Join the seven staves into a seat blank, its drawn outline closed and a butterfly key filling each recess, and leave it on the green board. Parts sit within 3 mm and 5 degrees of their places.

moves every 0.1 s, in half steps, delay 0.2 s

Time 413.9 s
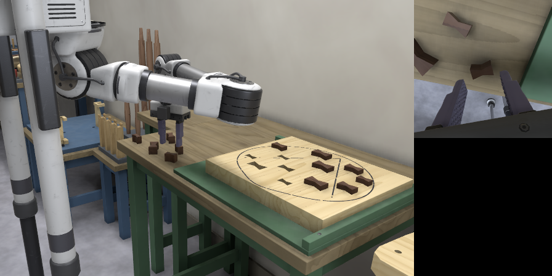C518 R470609546501600500589499454046e512556467

hold
hold
hold
R500518500500498500500
R500534502
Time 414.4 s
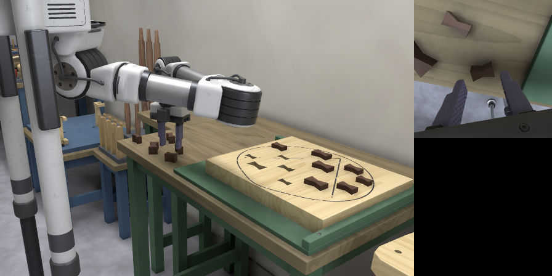C518 R470610546500600500589500454046e512556467

R500536502500498500500
R498528500500498500460
R498516498500500500460
R500504500500500500460
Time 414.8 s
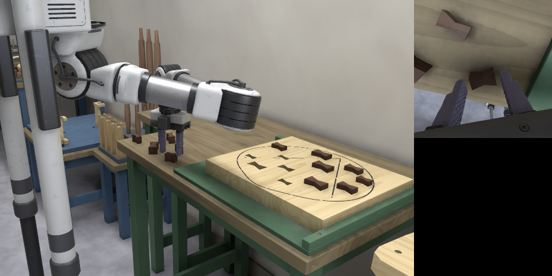C518 R470616547500600500589500455046e512558467

R502500500500500500460
hold
R500500500
R500494500
R500466500
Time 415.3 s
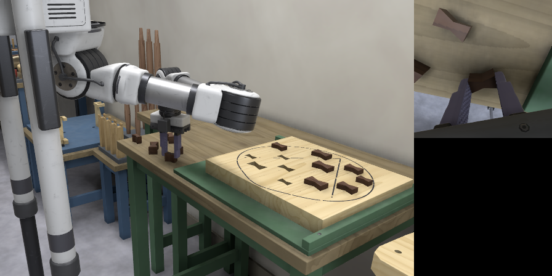C518 R470618546500600500589500455033e512559466

R502436498
R515416485500504500500e500466482
R534416467500508500500
R560448441500512500500
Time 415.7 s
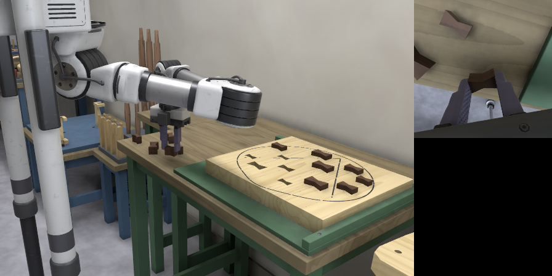C518 R470610546501600500589500455033e512556467

R580482423500516500500
R591498413498518500500
R593500412498518500500e439504388
R591500413500518500500e436504405
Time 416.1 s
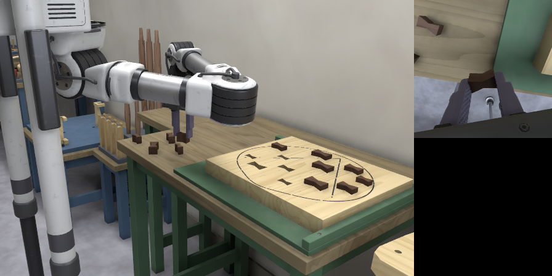C518 R483599535501600501585500447033e507551448

R591500415500518498500e439502420
R591500415498518498500e444502434
R591500413498518498500
R593502412500518498500
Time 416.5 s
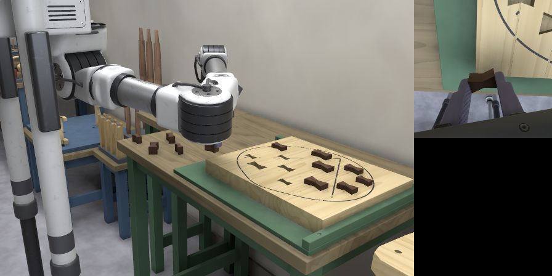C518 R503599516500600500577500436033e494551426

R593500414500516498500
R590500417500516500500
R584500420500516498500
R572500433500514498500
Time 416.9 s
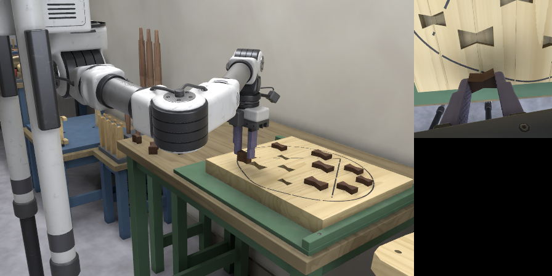C518 R523599496500600499568499427033e484551416

R557502448500512498500
R535510469498508498500
R517516484
hold
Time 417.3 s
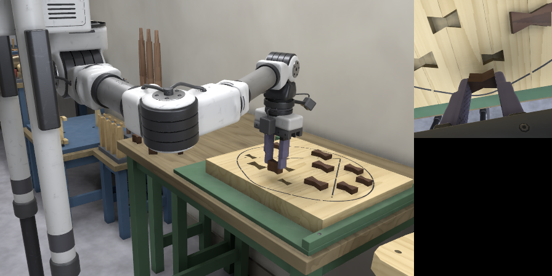C518 R540599480501600499559499419033e481550413

hold
R500500500
hold
R500502502
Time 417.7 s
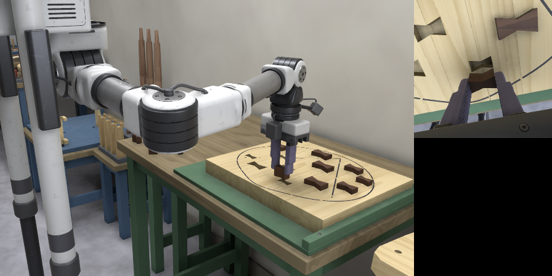C518 R542601479501600498559498419033e481550413

R507508507
R514514509502502502500e513514512
R512514508e510516510
R507514505
R504514501
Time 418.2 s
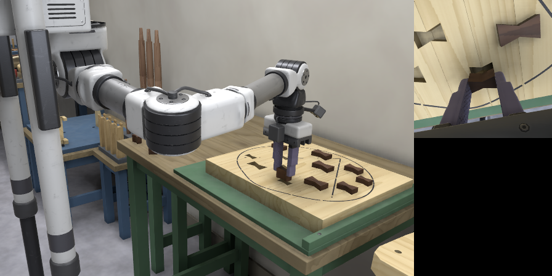C518 R544603481500600500558500419033e482552415

R502514500
R500518500
R500522500
R500514500
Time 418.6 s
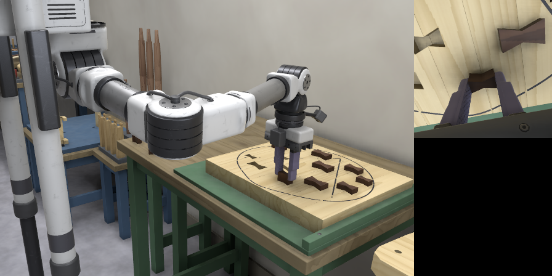C518 R544607481500600499558499419033e483554415

R500504500
hold
hold
R500502500500500500510
R500502500500500500508
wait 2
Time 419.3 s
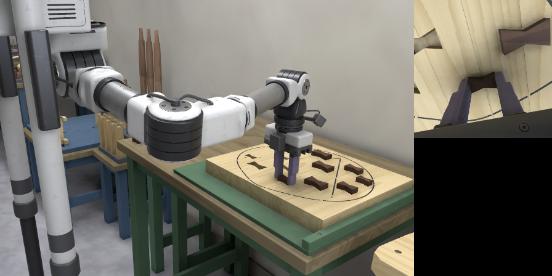C518 R544608481500600499558499419033e482555415

hold
hold
R500492500
R500480500
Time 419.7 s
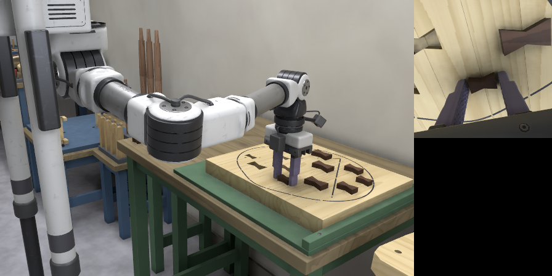C518 R544609481500600499558499419041e482555415

R489472516500502500500
R470470543500504500500
R452476569500506500503
R440488587500508500500
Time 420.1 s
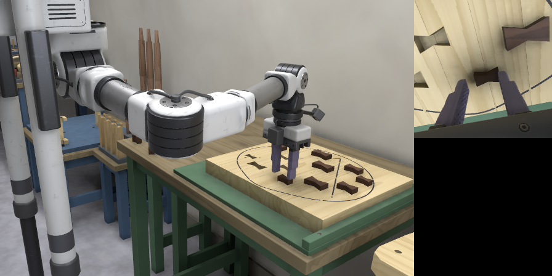C518 R542604483500600500557499418041e483553415

R432498599500510502500e535512534
R429502602500510502500e541514543
R430502602500508500505e547508554
R430500600500508500500e551504563
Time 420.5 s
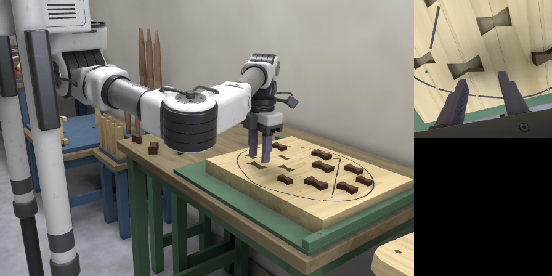C518 R529602503500600500552500414043e489553421

R430500600500510502500e552504569
R430500600500510502500e552504579
R430500602500510500500e551508590
R430500602500510500500e548504597
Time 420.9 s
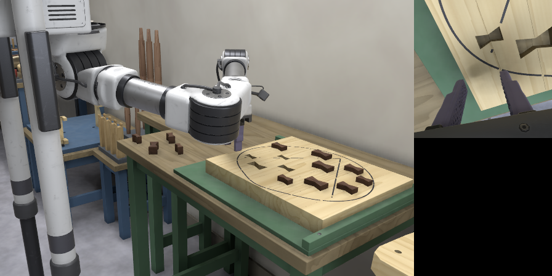C518 R513602525500600499545499411046e500554434

R432502601500510500504e543502606
R432502599500510500500
R430500600502510502505
R430500602502508502500
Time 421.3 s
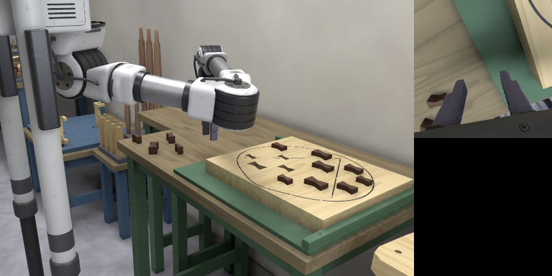C518 R496602550501600499538499407046e512554463

R432500601500508500506
R432500601500510500500e501502628
R432500599502510500500e492506622
R433502595502510500500
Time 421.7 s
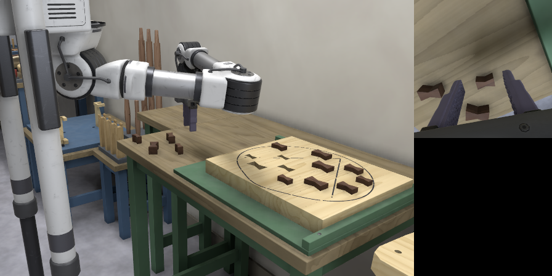C518 R482602570501600499532499405053e514553483

R445512580502508500500
R462530556
R478538533500502500500
R491532514
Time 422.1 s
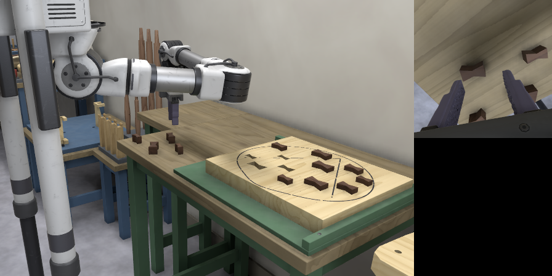C518 R469604589501600500526500403053e511554508

R499520504
hold
hold
R500500500
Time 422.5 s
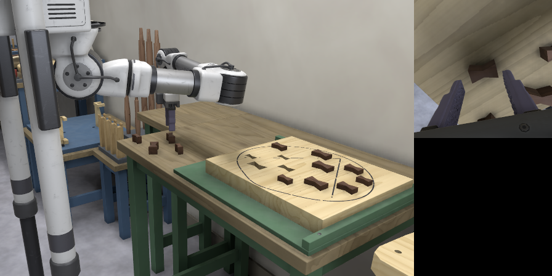C518 R467610592501600499525499403053e509557513

hold
R500510500
R498526498502498500500
R498536498502496500500
R500532500
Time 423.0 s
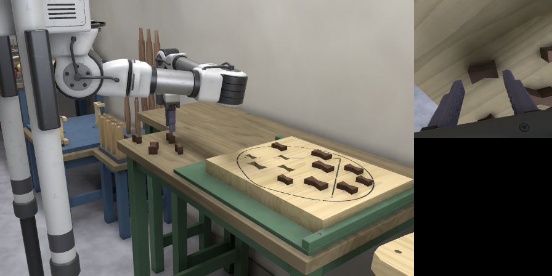C518 R467612592501600500525500403053e509558512

R500522500500500500460
R500510500500500500460
R500502500500500500460
R500500500500500500460
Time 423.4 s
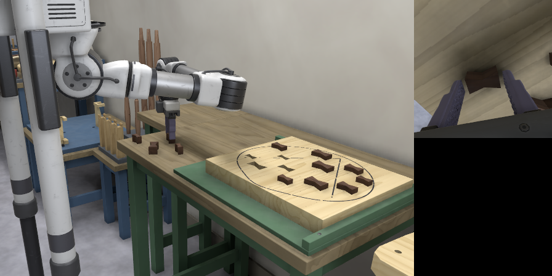C518 R467617591501600500527500404053e509560512

R500500500500500500490
R500500500500500500490
R500482500500500500490
R500452500
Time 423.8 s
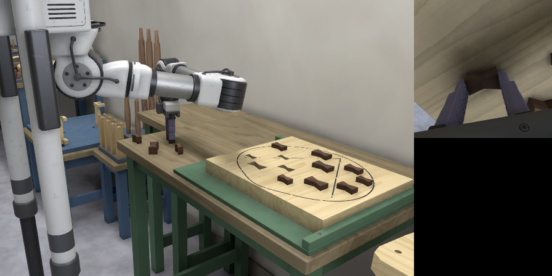C518 R467618591501600500527500404041e509560512

R508426490500498500500
R523412473500496500500e513466473
R543428449498494500500
R565464426498492500500
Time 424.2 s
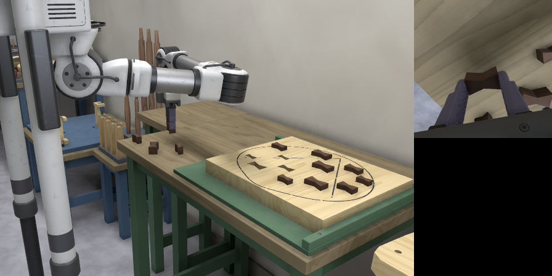C518 R469603589501600501528501404041e511554509

R576490411500490500500
R579498407500490500500
R580500409498490500500
R580502409498490500500e493488385
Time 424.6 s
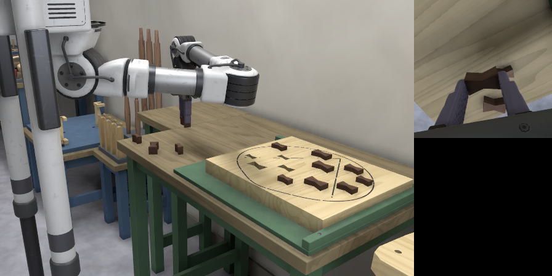C518 R482598573501600501534501406041e514552493

R580502409498490500500e488468386
R580500409500490500500
R578498409500490500500
R578500409500490500500
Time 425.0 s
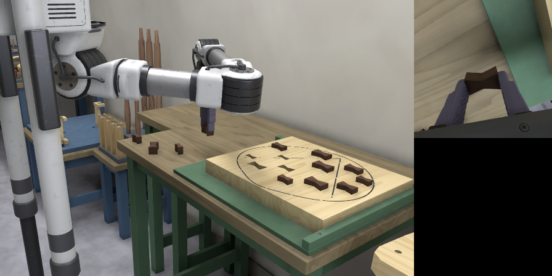C518 R500599553500600500541500409041e513549467

R580500409498490498500
R580500409498490498500
R580500409500490500500
R580500409500490500500
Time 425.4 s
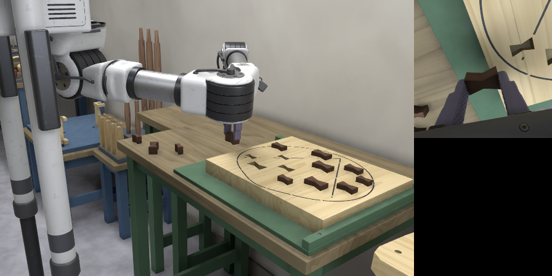C518 R518599533501600499548499412041e507548446

R578500411500490498500
R575500414500492498500e469502457
R568500423500492500500e478506472
R555502438500492500500e484498479
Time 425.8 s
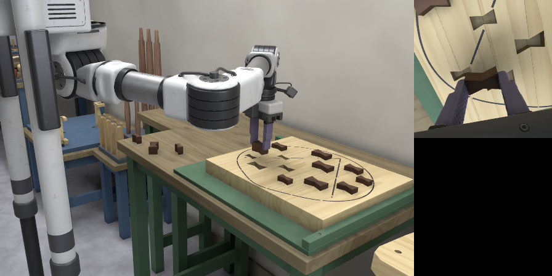C518 R535599513501600500555499416041e499547432

R538506458e489496486
R520512478498498498500e495502493
R508514490e498510498
Re500504500
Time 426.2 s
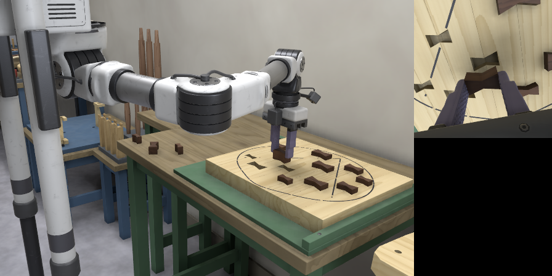C518 R546600501500600499558499419041e495547427

hold
hold
hold
R507506507
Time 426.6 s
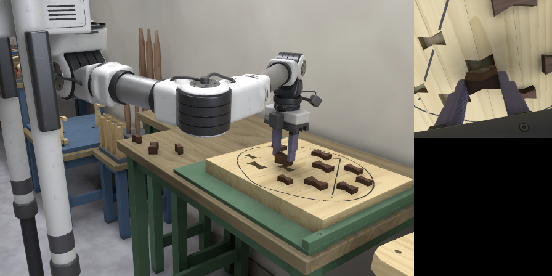C518 R546601500501600499558498419041e495548427

R515512511502498500500
R512516510
R507514507
R502512502
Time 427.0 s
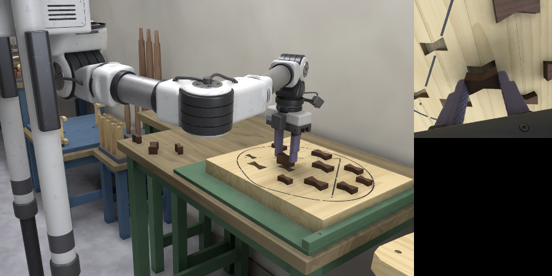C518 R548603502501600499559499419041e496548428

R500514500
R500518500
R500522500
hold
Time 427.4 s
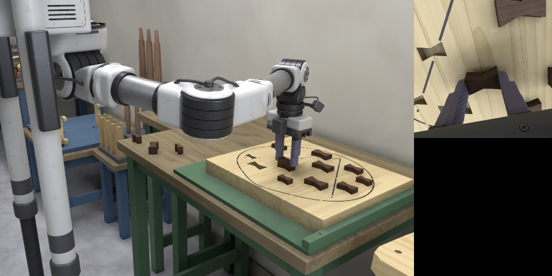C518 R549606502501600499559499419041e496550429

R500504500
hold
hold
R500500500500500500510
R500500500500500500508
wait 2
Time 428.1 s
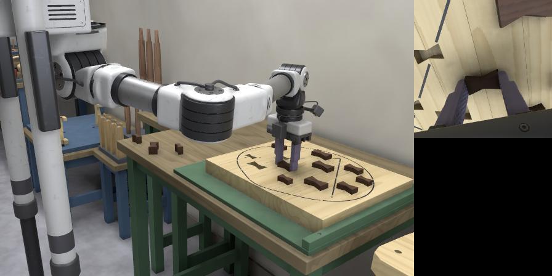C518 R549608502501600499559499419041e496551429

hold
hold
R500492500
R500480500
R486472513500502500500
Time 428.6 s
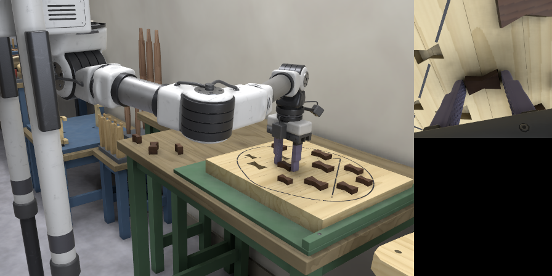C518 R549608502501600499559499419049e496551429

R460472536500504500500
R432480558500506500500
R414490572500508502500e514506520
R407498578500510502500e520512531
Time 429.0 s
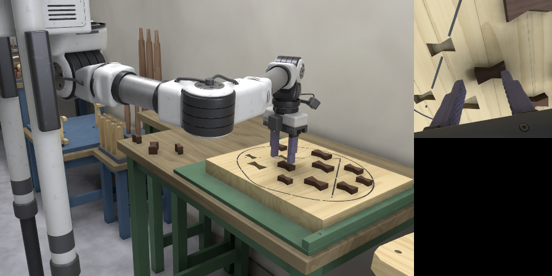C518 R545603506501600500558499418049e497549430

R406502580500510500500
R404502582500510500500
R404500582500510502500
R406500580500510502500
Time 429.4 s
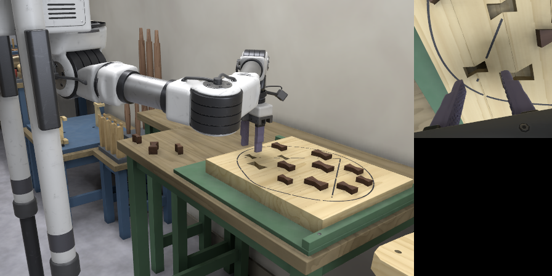C518 R525602522501600500552499415049e501550436

R406500580500510500500e536506577
R406500582500510500497e536510587
R406500582500510502500e532508598
R408502580500510502500e527504603
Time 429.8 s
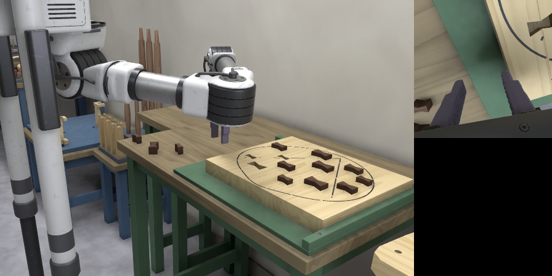C518 R504602540501600500545499411049e508550451

R411502575500510500500e520504608
R425512564500508500500
R446530547500506502500
R467538529
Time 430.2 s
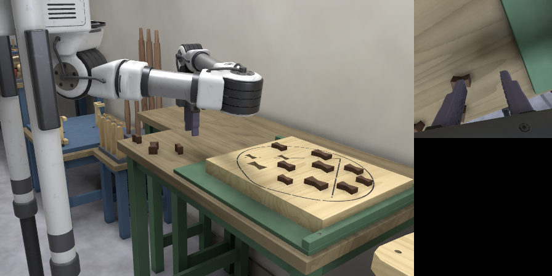C518 R484602558501600500538499408046e514551473

R486532513
R495522503
hold
hold
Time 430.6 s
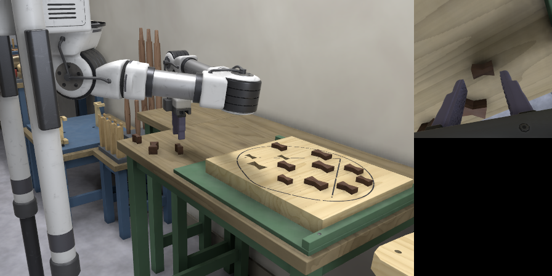C518 R475610565500600500536500407046e514555484

hold
R502516500500504500500
R504532499500506500500
R502536500
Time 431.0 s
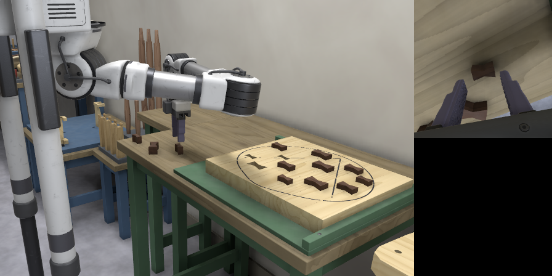C518 R475610565500600500536500407046e514555484

R500528500502502500460
R500516500500500500460
R500504500500500500460
R500500500500500500460
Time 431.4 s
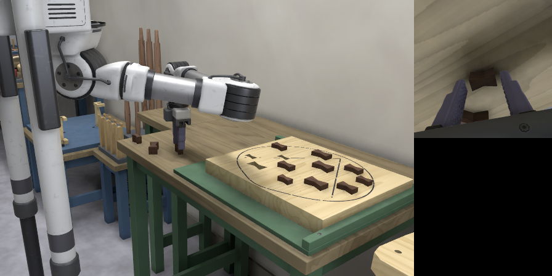C518 R475617565500600500533500406046e514559483

R500500498500500500490
R500500500500500500490
R500494500500500500490
R500466500
R504434497
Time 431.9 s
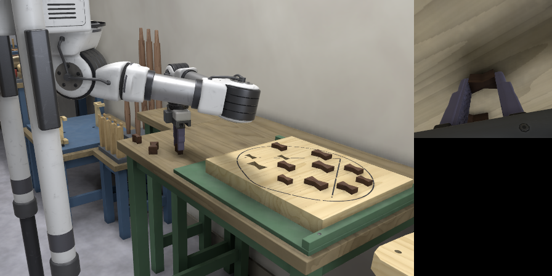C518 R475618565500600500533500406033e514559483

R524416485500498498500e505460483
R549418470500494500500e501462455
R578448452500490500500e495476424
R598480438500488500500e486492409
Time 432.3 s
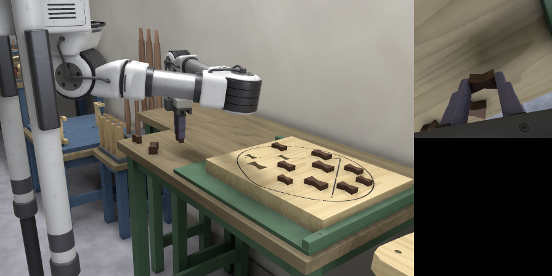C518 R478605564501600500534500406033e514553481

R605498434498488500500
R607502434498488500500
R609502431500488500500
R609500431500488498500
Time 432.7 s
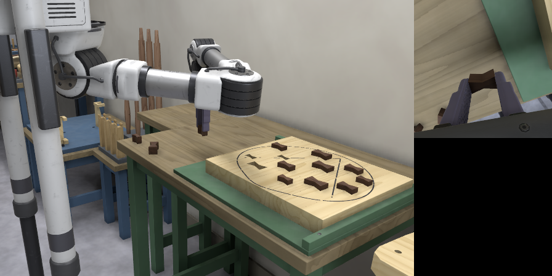C518 R497598551500600500541500409033e512550463

R607498434500488498500
R605500434500488498500
R604500437500488498500e482502463
R600500439500488498500
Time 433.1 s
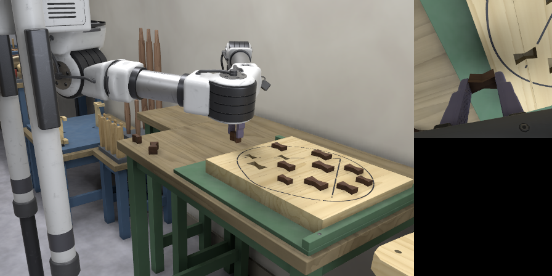C518 R521598536500600499550499413033e507548448

R586500448500490500500
R565502458500492500500
R540510476
R520516488
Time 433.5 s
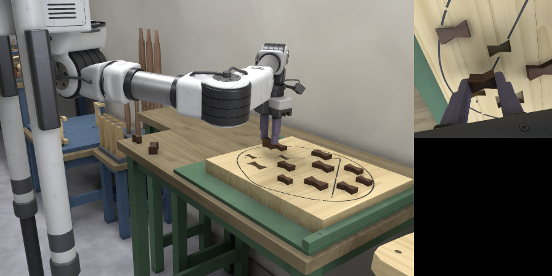C518 R543598523500600499557499418033e505548442

R507512496500500498500
hold
hold
hold
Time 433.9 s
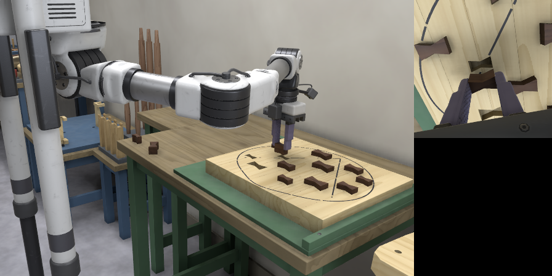C518 R548601520501600499558499419033e504549441

hold
R507508505
R513514512
R512516510
R507514507
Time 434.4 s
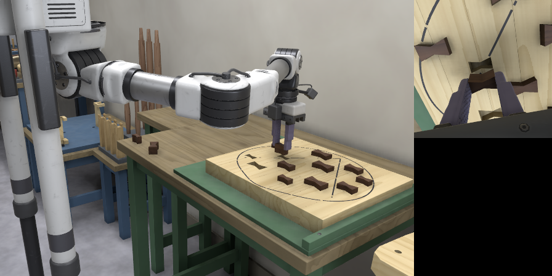C518 R549601520501600499558499419033e504549442

R505514503
R502514500
R500518500
R500522500
